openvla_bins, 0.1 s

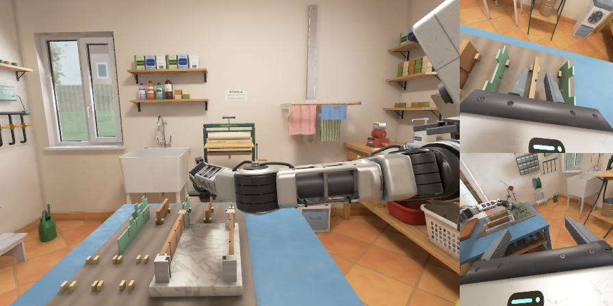R 660 -79 853, -93 13 35, 32 -17 93, 110. L -80 160 919, 1 47 88, 100 -2 -1, 34. Base. Camera 403, -2 -99 -17

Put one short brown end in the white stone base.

128 128 128 128 128 128 255 128 134 131 128 128 128 78 128 128 128
